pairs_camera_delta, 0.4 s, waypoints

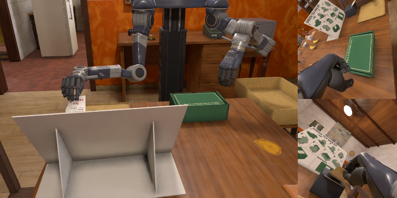R -290 -4 977, 8 85 -52, 5 -52 -85, 0, tips 15 43 123, 22 53 126, 4 53 126, -12 48 120, -27 50 109. L 340 -78 1089, 10 85 51, 69 -43 58, 24, tips 15 -27 124, 21 -66 126, 4 -66 125, -12 -67 122, -27 -69 109. Base. Camera 1304, 0 -90 -43

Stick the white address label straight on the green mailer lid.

R: position x=+67 y=-50 z=-9 rotation rx=+9.7 ry=-0.7 rz=+0.4 thumb thumb_x=+2 thumb_y=+16 thumb_z=-7 index index_x=-2 index_y=-12 index_z=-5 middle middle_x=+0 middle_y=-6 middle_z=-3 ring ring_x=+0 ring_y=+0 ring_z=+0 little little_x=+0 little_y=-1 little_z=+0 | L: position x=+0 y=+0 z=+0 grip=-1 thumb thumb_x=+0 thumb_y=+0 thumb_z=+0 index index_x=+0 index_y=+0 index_z=+0 middle middle_x=+0 middle_y=+1 middle_z=+0 ring ring_x=+0 ring_y=+0 ring_z=+0 little little_x=+0 little_y=+0 little_z=+0 | base forward=+0 left=+0 turn_left=+0.0
